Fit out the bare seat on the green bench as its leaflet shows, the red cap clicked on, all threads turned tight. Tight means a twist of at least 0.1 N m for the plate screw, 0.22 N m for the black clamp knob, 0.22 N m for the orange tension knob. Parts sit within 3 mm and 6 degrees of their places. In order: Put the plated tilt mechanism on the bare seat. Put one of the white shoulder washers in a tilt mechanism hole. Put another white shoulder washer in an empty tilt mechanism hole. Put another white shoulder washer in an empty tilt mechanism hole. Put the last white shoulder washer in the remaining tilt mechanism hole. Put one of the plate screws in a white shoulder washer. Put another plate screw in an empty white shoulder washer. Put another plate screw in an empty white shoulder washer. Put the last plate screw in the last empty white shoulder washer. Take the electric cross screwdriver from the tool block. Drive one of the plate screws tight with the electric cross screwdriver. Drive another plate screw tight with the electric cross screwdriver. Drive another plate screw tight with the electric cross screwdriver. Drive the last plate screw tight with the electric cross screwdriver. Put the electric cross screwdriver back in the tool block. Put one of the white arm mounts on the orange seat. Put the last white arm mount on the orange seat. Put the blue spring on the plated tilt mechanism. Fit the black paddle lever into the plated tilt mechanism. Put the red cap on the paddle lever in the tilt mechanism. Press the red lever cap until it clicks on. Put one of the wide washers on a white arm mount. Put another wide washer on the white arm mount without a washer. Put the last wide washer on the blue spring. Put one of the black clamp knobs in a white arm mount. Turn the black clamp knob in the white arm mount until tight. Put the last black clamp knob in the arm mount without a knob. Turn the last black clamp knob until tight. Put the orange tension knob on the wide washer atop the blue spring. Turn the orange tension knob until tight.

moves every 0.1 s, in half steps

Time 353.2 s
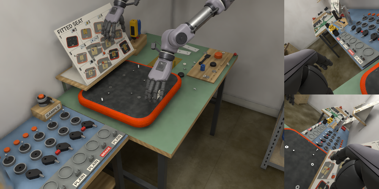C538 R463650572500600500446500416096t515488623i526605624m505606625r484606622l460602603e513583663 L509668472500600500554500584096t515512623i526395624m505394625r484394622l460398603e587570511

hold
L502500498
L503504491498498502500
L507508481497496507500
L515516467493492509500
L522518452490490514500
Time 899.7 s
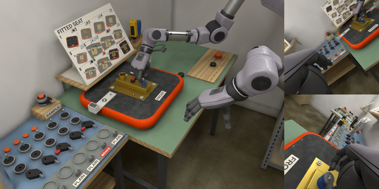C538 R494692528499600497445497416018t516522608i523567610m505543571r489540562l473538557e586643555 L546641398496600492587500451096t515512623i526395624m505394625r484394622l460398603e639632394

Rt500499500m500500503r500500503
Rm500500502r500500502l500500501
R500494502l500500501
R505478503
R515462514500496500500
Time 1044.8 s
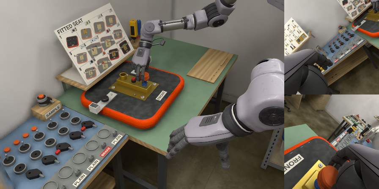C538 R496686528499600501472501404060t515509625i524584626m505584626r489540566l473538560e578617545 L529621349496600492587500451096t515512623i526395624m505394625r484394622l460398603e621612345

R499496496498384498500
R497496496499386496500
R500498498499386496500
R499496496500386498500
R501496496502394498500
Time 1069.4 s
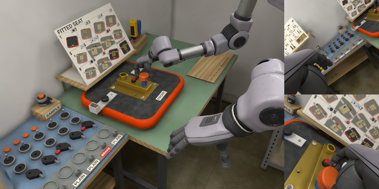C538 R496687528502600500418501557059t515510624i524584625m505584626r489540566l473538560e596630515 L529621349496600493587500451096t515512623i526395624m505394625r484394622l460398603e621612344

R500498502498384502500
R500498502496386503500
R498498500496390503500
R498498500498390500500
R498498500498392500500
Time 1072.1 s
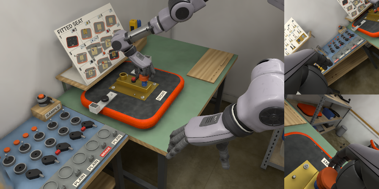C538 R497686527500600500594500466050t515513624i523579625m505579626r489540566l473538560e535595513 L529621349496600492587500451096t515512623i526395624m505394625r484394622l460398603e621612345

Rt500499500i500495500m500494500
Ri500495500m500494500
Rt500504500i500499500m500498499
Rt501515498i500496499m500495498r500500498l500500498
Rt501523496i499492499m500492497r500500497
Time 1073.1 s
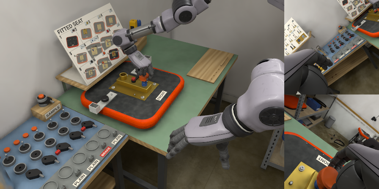C538 R496686527500600501578500438044t515516624i523576625m505574625r489540561l473538556e542602520 L529621349496600492587500451096t515512623i526395624m505394625r484394622l460398603e621612345

R498502502498606502500
R498502502498614502500r500501497l500501498
R500502502498614502500
R500502502498616500500
R500502502498618502500r500501499l500501498
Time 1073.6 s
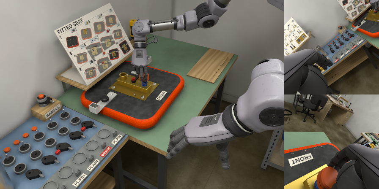C538 R496686528501600501488501401043t515517624i523575625m505574625r488541557l473539553e572616542 L529621349496600493587500451096t515512623i526395624m505394625r484394622l460398603e621612344

R500502502498618502500
R500502502498616502500
R500504502498614502500r500501499l500501499
R500502502500610502500
R502502500502610502500
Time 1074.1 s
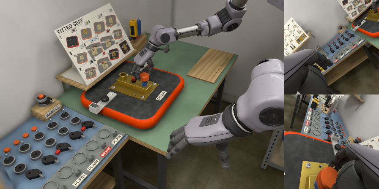C538 R496686528502600499408501462043t515516624i523575625m505574625r488542556l472540551e597623541 L529621349496600492587500451096t515512623i526395624m505394625r484394622l460398603e621612345

R502504500502610502500
R502502500502614502500
R502502500502614502500
R500504500504616501500
R500504500504616499500
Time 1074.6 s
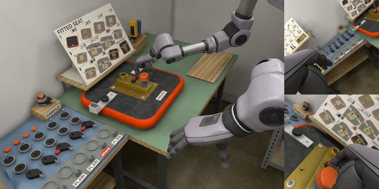C538 R496686528500600499420501560043t514516624i523575625m505574625r488543556l472540551e597629518 L529621349496600492587500451096t515512623i526395624m505394625r484394622l460398603e621612345

R500502498502618500500
R502502500502614500500t504524495m500488497
R502502498504616497500
R502504498504616497500t507525496i499489498
R502504498502620498500
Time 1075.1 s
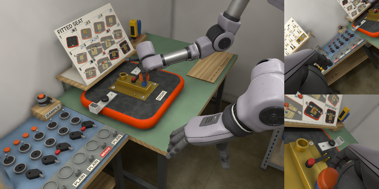C538 R496686528499600499514501599044t510516624i523574625m505575626r488543556l472540551e574625504 L529621349496600492587500451096t515512623i526395624m505394625r484394622l460398603e621612345

R504502497502602498500t511524496m500486496
R508504497501572496500
R509504494499542496500t512523495m500484495
hold
R509504492500510498500t514523495
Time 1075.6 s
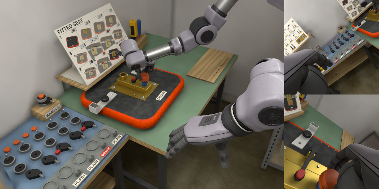C538 R496686529499600500563500577042t510517624i523573625m505576626r488543556l472540551e558617503 L528621349496600492587500451096t515512623i526395624m505394625r484394622l460398603e621612345

hold
hold
Rt507513498i499495499m500491498
R505506495t500501500i500499500m500499500
Rt499500500i500501500m500501500
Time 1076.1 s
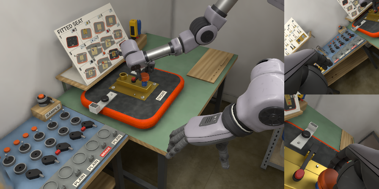C538 R496686528500600501564500577044t511516624i523574625m505576626r488543556l472540551e558617503 L529621349496600492587500451096t515512623i526395624m505394625r484394622l460398603e621612345

Rt499500500m500501500
Rt500499500m500502500
Ri500499500
Rt500496500i500503500m500505500
Rt502493500i501509500m500507500r500498504l500498504
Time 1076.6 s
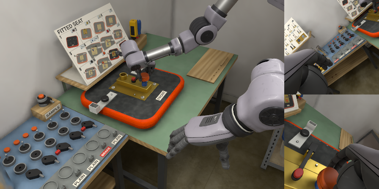C538 R497687528500600500565500576049t510514624i523577626m505579626r488543556l472540551e558617503 L529621349496600492587500451096t515512623i526395624m505394625r484394622l460398603e621612345

Rt504494500i501510500r500497506l501497505
Rt504498500i501505499r500497507l501498506
Ri500500499m500500499r500499506l500499505
Ri500499500
R500492500r500501503l500500502
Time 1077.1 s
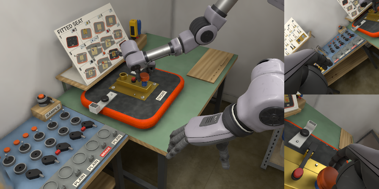C538 R497687528500600500566500576060t515509624i524584625m505584625r489539565l473537558e558617503 L529621349496600492587500451096t515512623i526395624m505394625r484394622l460398603e621612345

R500474500
R500460500500494500500
R498456500500482500500
R500458500500474500500
R502462500500470500500
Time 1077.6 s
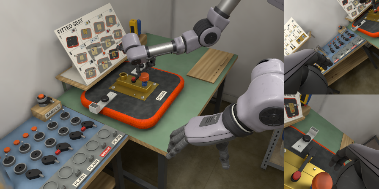C538 R496677528500600500557500582060t515509624i524584625m505584625r489540566l473538559e563620504 L529621349496600492587500451096t515512623i526395624m505394625r484394622l460398603e621612345

R502464500500466500500
R500468500500464500500
R500470500500464500500
R500470500500466500500
R500474500500468500500
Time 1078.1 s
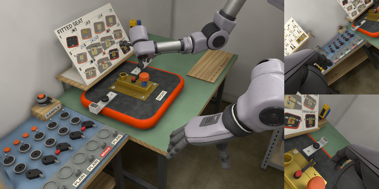C538 R497668528500600500527500596060t515509624i524584625m505584625r489540566l473538559e571624504 L529621349496600492587500451096t515512623i526395624m505394625r484394622l460398603e621612345

R498480500500472500500
R500484500502478500500
R500492500500484500500
R500496500500490500500
hold
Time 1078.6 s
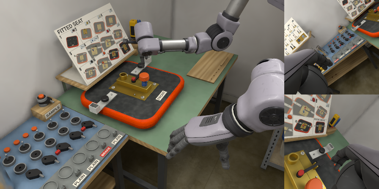C538 R497664528500600500509500600060t515509624i524584625m505584625r489540566l473538559e576625505 L529621349496600492587500451096t515512623i526395624m505394625r484394622l460398603e621612345

hold
hold
hold
hold
hold
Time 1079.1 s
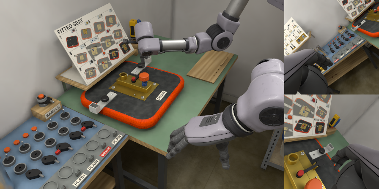C538 R497664528500600500509500600060t515509624i524584625m505584625r489540566l473538559e576625505 L529621349496600492587500451096t515512623i526395624m505394625r484394622l460398603e621612345

hold
hold
hold
hold
hold
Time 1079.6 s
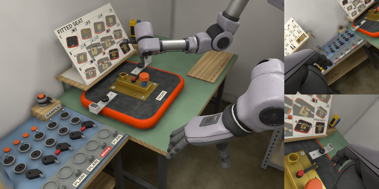C538 R497664528500600500509500600060t515509624i524584625m505584625r489540566l473538559e576625505 L529621349496600492587500451096t515512623i526395624m505394625r484394622l460398603e621612345

done
